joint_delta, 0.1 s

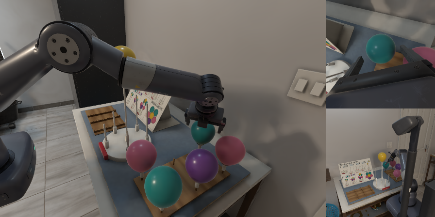R joints 26 68 34 33 65 -72, 744 -211 1017, 45 33 -83, 58 -82 -1, 110. Torso joints 578. Base. Camera 321 -549 1340, 50 74 -45, 84 -54 5

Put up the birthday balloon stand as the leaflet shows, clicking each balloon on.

R486534476500484506500 B500500500
